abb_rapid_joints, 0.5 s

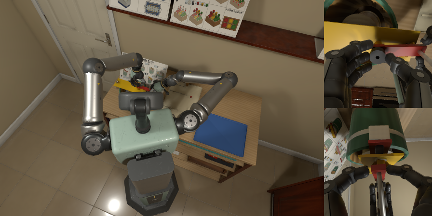R joints 112 63 -122 128 -30 -1 2, 508 -118 249, 34 61 -71, -87 49 0, 26, tips 0 -23 129, 23 102 129, 0 21 131, -23 102 129. L joints 129 -7 -130 84 -50 42 -122, 551 -43 293, 2 2 -100, -55 -83 -3, 25, tips 0 21 145, 23 -17 146, 0 -21 147, -23 -17 146. Torso joints 840. Base. Camera -310 22 1327, 51 -15 -85, -24 -97 3
T_ROB_R: MoveAbsJ [112.5,62.5,-122.4,128.1,-29.7,-1.1,2.0], vmax, fine, tool0;
T_ROB_R: g_MoveTo 25.8;
T_ROB_R: Set_thumb [0.0,-22.9,129.2];
T_ROB_R: Set_index [23.0,102.4,129.0];
T_ROB_R: Set_middle [0.0,20.6,130.6];
T_ROB_R: Set_ring [-23.0,102.4,129.0];
T_ROB_L: MoveAbsJ [129.5,-6.5,-130.1,83.8,-49.9,42.2,-122.1], vmax, fine, tool0;
T_ROB_L: g_MoveTo 24.5;
T_ROB_L: Set_thumb [0.0,21.2,145.1];
T_ROB_L: Set_index [23.0,-16.8,146.2];
T_ROB_L: Set_middle [0.0,-21.0,146.8];
T_ROB_L: Set_ring [-23.0,-16.8,146.2];
Set_torso [839.8];
Set_base [0.0,0.0,0.0];

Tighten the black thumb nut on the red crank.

T_ROB_R: MoveAbsJ [112.5,62.5,-122.4,128.0,-29.7,-1.1,1.9], vmax, fine, tool0;
T_ROB_R: g_MoveTo 25.6;
T_ROB_R: Set_thumb [0.0,-22.3,128.4];
T_ROB_R: Set_index [23.0,102.6,129.6];
T_ROB_R: Set_middle [0.0,20.0,130.5];
T_ROB_R: Set_ring [-23.0,102.6,129.6];
T_ROB_L: MoveAbsJ [132.2,-7.5,-134.0,85.8,-42.6,43.1,-145.9], vmax, fine, tool0;
T_ROB_L: g_MoveTo 26.3;
T_ROB_L: Set_thumb [0.0,22.6,145.0];
T_ROB_L: Set_index [23.0,-17.4,146.3];
T_ROB_L: Set_middle [0.0,-21.9,146.8];
T_ROB_L: Set_ring [-23.0,-17.4,146.3];
Set_base [0.0,-0.1,0.0];
